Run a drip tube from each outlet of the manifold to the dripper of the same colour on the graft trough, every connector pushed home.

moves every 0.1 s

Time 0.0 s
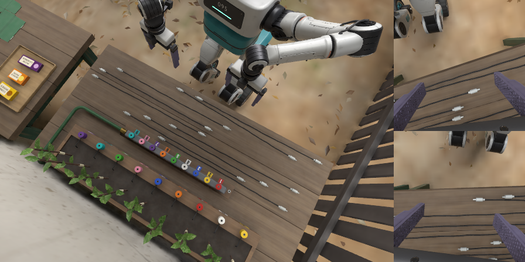C577 R457707380501600500576500435128e427652448 L537715340500600500576500435128e611640350

hold
R500498500 L500498500
R500491500e500491500 L500491500e500491500
R500483500e500482500 L500483500e500482500
R500477500e500478500 L500477500e500478500
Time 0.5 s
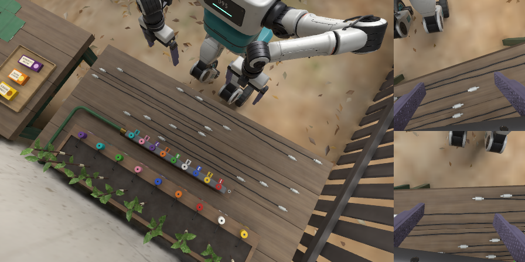C577 R457702381500600500576500435128e427648448 L537710340500600500576500435128e611636350

R500474500e501477500 L500474500e500478501
R500476500e501478500 L500476500e500478501
R500479500e500479500 L500479500e500479500
R500480500e500480500 L500480500e500479500
R500480500e500480500 L500480500e500480500
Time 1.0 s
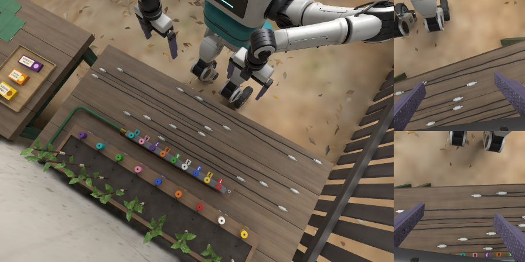C577 R457690380501600500576500435128e427636448 L537698340500600500576500435128e611625350

R500481500e500481500 L500481500e500481500
R500486500e499483500 L500486500e500482498
R500494500e498489500 L500494500e500488498
L500499500
hold
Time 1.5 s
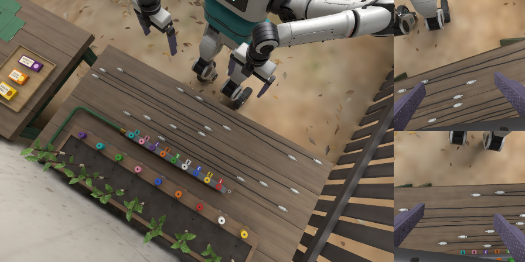C577 R457685380501600500576500435128e427629448 L537693340500600500576500435128e611617350

hold
hold
hold
B500500506
B500500516
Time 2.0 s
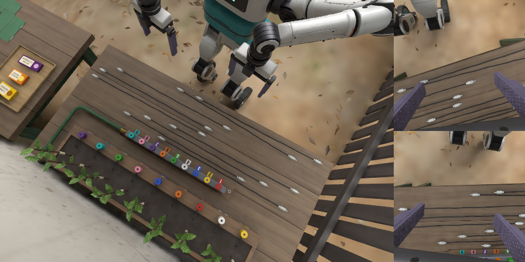C577 R457685379501600500576500436128e427629448 L538693340500600500577500436128e612617350

B500500529
R501499499 L501500500 B500500540
B500500551
L501500500 B500500560
L501500500 B500500567
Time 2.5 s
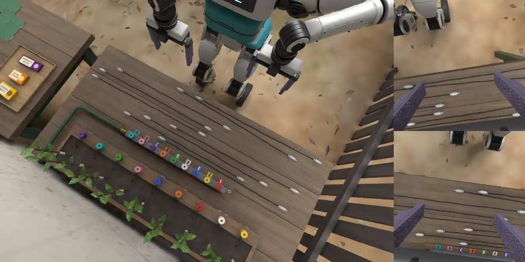C577 R470684367501600500586500448128e429629429 L556693341500600500586500449128e627617363

R501500500 B500500572
B500500575
B500500576
B500500575
B500500572
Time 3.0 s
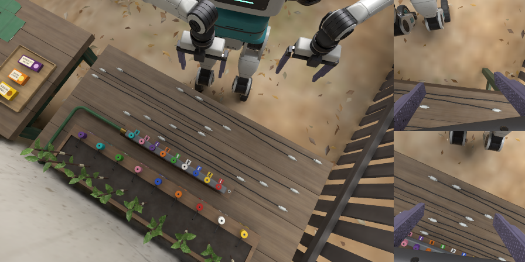C577 R499684349500600501597500477128e440629398 L588693351500600500597500477128e648618391

B500500567
B500500560
B500500551
B500500540
R499500500 B500500528
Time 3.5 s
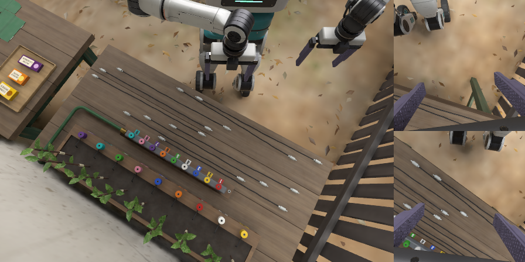C577 R520684343500600501600500496128e453629378 L607693362500600500600500497128e659618415

B500500516
R498500500 L499500499 B502500506
B511500500
L499500499 B525500499
B540500500
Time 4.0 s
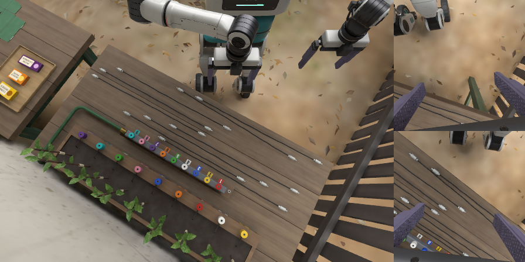C577 R521684336500600500600500498128e455629371 L608692356500600500600500499128e659617413

B551500500
B558500500
B559500500
B557500500
B550500500
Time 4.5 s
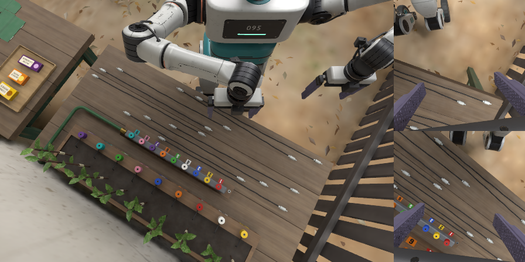C577 R520684307500600500600500498128e454629341 L608693328500600500600500499128e659617383

B540500500
B527500500
B512500499
B502500494
B498500482
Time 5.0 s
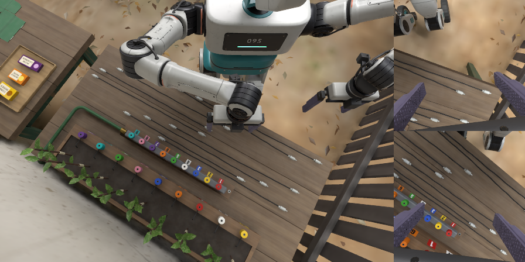C577 R519684295500600501600500497128e454629328 L607693314500600500600500497128e658617369

B499500467
B500500454
R498500499 L499500499 B501500443
B501500434
L499500500 B500500429
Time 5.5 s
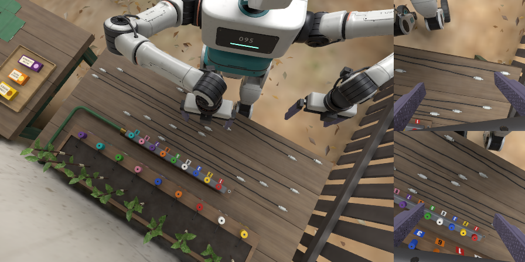C577 R497684302500600500597500477128e441629346 L587693303500600500597500477128e650617348

L499500500 B500500428
B500500430
B500500434
B500500442
B500500453
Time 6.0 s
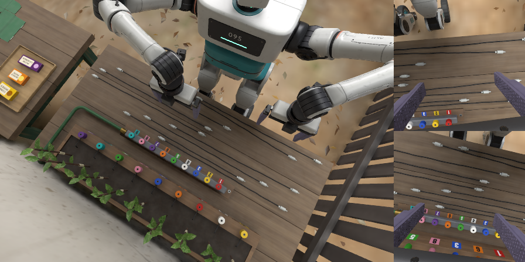C577 R474684316501600500589499454128e430629373 L561693295500600500589500454128e632617322

B500500466
R501500500 L501500500 B500500480
hold
R502500499 L502500500
R501500499
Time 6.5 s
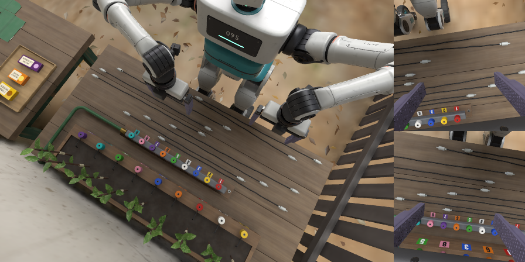C577 R470684319501600500586500449128e428629381 L556693294500600500586500450128e627617316

hold
L499500500
hold
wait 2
L501500499
L503499496499498501500
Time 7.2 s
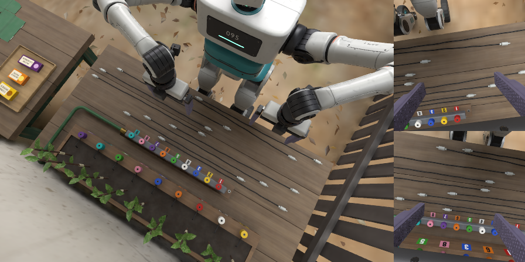C577 R470684319500600500586500449128e429629380 L556693294500600500586500450128e627617316

L506498491498495501500
L510497485498491502500
L514496480498488503500e513506507
L519495476497486503500e516507509
L524495473496484503500e518511509
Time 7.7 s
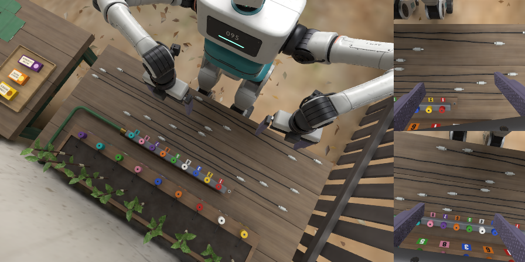C577 R470684319501600500586500449128e428629380 L562691285496600496594503466128e634621319

L528497471497481504500e521515509
L532499470497479505500e522518510
L536503469497478505500e522521510
L538507470498477506500e521525508
L540512471500476506500
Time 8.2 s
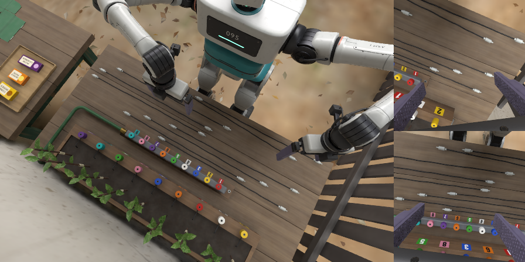C577 R470684319501600500586500449128e428629380 L580691268488599488599512504128e646632324

L540518473501475505500
L537525476503475505500e514535500
L532532479504476504500e511538497
L527538481505478503500e507539494
L520541483506480502500e502539490
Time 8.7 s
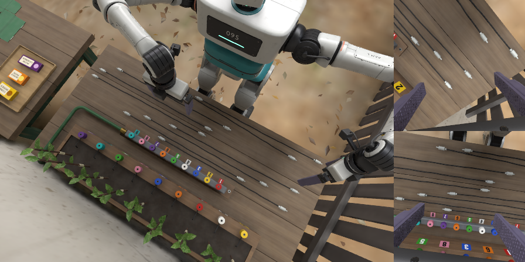C577 R470684319501600500586500449128e428629380 L597704257484598488588519544128e653652324

L512544485506482501500e498538486
L505545486506483499500e492536483
Re500500500 L497543486506485498500e487533480
L491541486506488496500e483529477
L486535485504491494500e478522474
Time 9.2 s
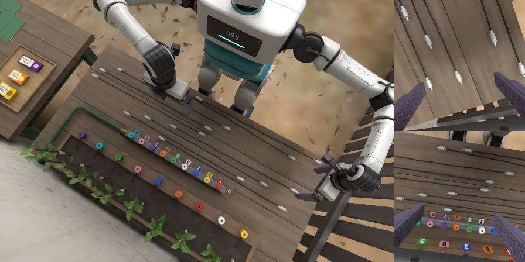C577 R470684319500600500586500449128e428629380 L600729248488599496568511573128e647671314

L484530485503492492500e476517475
L483523485501493490500e474511475
L483517483499494489500e473508477
L484510481497495489500e472502477
L486505481496496489500e473497479
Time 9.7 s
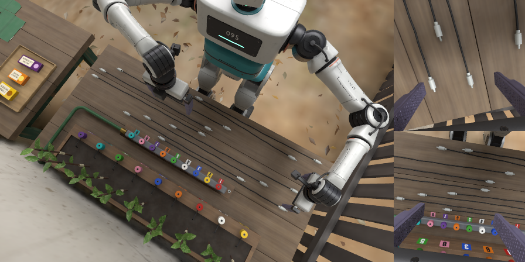C577 R470684319500600500586500449128e428629380 L591741239506600497559499581128e632677300

L488498480494497489500e474495481
L490493480493497489500e475492483
L492490480493497489500e477490486
L494488481492497490500e478490487
L495487483493498491500e482491491
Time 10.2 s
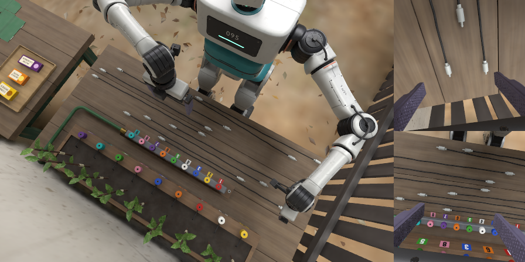C577 R470684319500600500586500449128e429629380 L586737228527595487553497585128e619672292

L496487486493499493500e485491492
L497489488494499495500e490492495
L499491491496499496500e493494497
L499494495498499497500e496496499
L500497498
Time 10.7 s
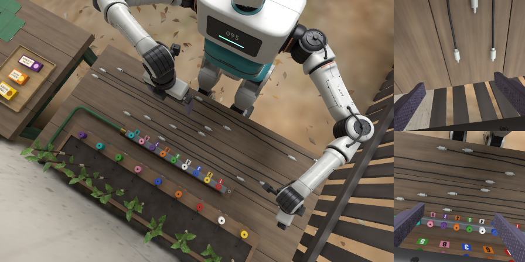C577 R470684319500600500586500449128e429629380 L584732222536591479551500586128e613669289

hold
hold
hold
R492511494500504501460 L499503500499500500460
R485521488499509503460 L500506500499500500460
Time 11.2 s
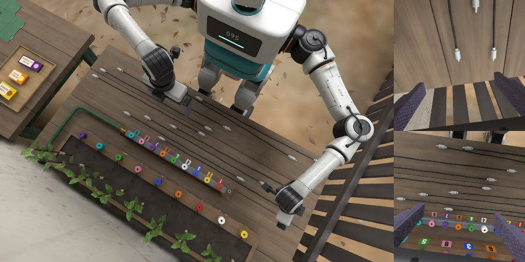C577 R467687317499600500584501446126e428630380 L584732222537590478550500586128e613669289

R485524487499513504460 L500507500500500500460
R489521490499516505460 L500506500
R491519492498517505460 L500506500500500501460
R491519494498517505460e503499495 L500505500500500500460
R492520494498517506460 L500505501500500500460
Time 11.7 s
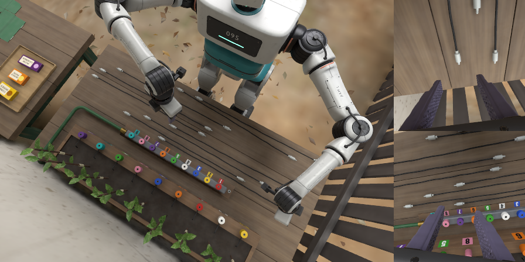C577 R461699312490599500563506423045e429632377 L584735222537591478550500586053e613670289

R493520494498517506462 L499505500500500500460
R493521494499517505500 L500505500
R492520493498517505500 L500505500
R493520494498517505500 L500505500
R494520495498517505500 L500505500
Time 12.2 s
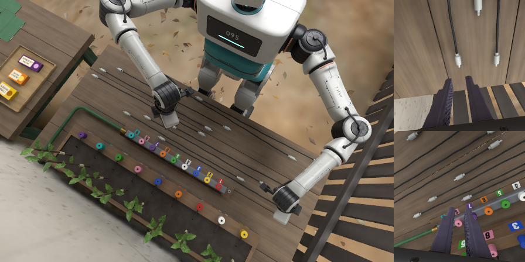C577 R458709309481598501537509408018e432635372 L584738222537591479550500586024e613670289

R494521495498517505500 L500505500
R493521494499517506500 L500504500
R493520494499517505500 L500504500
R494521495498517505500 L500505500
R494521495498517506500 L500505500
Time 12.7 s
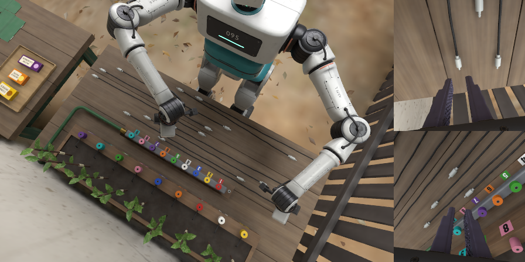C577 R454720306472596507505509400018e437639365 L584741222537591479550500586024e613671289

R495521496498517505500e512508487 L500505500
R495521496498517505500 L500505500
R495521496498517505500 L500505501
R495521496498517505500 L500506501
R495522496499517505500 L501506500
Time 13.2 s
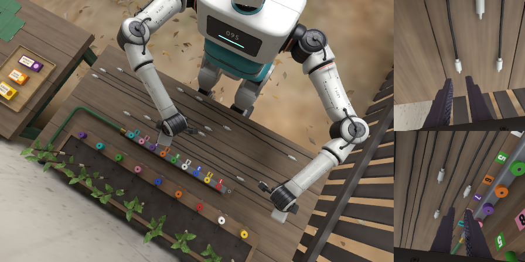C577 R451733304466593516468504405018e443646358 L584744222537591479550500586024e613672289

R495524495499517506500 L500507500500500501500
R495528496498516505500 L500509500
R496532496498510503500 L500513500
R497533497499505502500 L500514500
R498522498 L500509500
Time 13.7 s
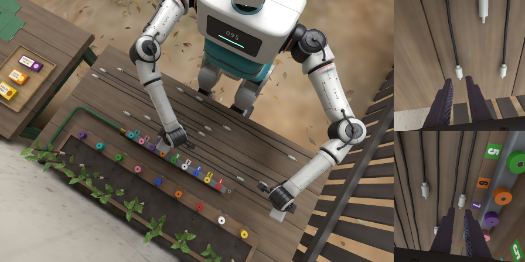C577 R449749302464591522449500414018e450658353 L584750222536591479551500586024e612674289

L500503500
hold
hold
R500508499 L501508500
R500516498 L502516500500499499500
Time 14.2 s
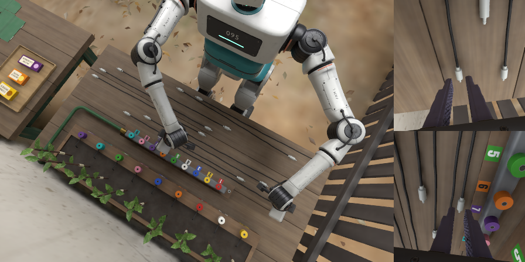C577 R449752302464591521449500414018e450660352 L585752223536591479550500587024e612675289

R500519499 L501519500
R499516499 L499516500
R499509499 L500512500
R499504498 L500507500
R499503498 L500504500
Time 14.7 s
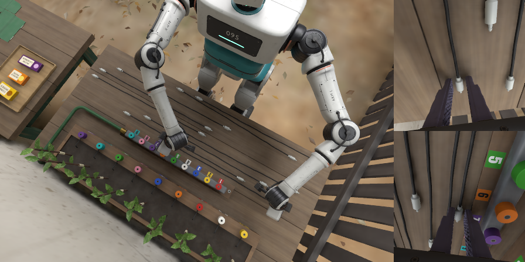C577 R449758301464591522449500414018e452665351 L585759223537591479550500587024e610678289

R499505499
hold
R499503499
R499503499500500500483 L500500500500500500476
hold
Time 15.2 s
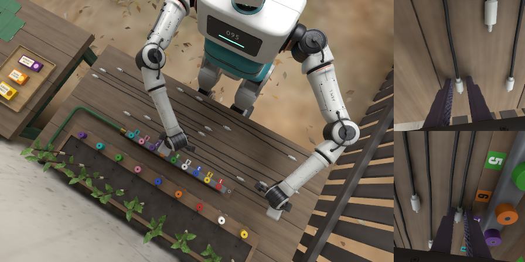C577 R449758301464590522449501414014e452666351 L585759223537591479550500587024e610678289

L500500499
R499503499499500500500
hold
hold
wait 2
R500498498 L498495501
